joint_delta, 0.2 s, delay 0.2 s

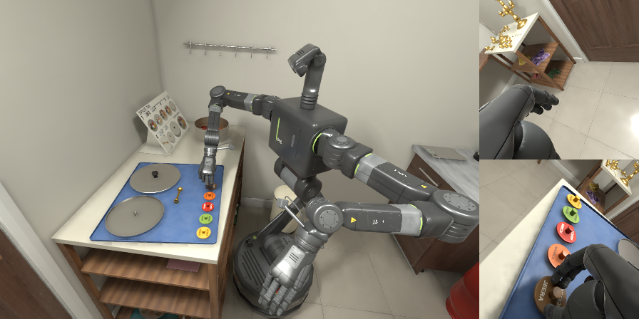R joints 89 61 -116 124 65 -31 12, 360 -158 28, 0 0 -100, 51 86 0, 28, tips 15 25 125, 23 68 126, 6 68 125, -10 40 66, -21 39 60. L joints 82 97 -81 124 62 -65 53, 377 453 167, 0 0 -100, -94 -34 0, 96, tips 15 12 123, 21 -106 124, 4 -106 125, -13 -107 122, -28 -104 102. Torso joints 328. Base. Camera 620 681 747, -37 -75 -55, -91 41 5

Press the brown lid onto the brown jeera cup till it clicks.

R499500500500499500501492t500500500i500491500m500493500r500500500l500500500 B500500500
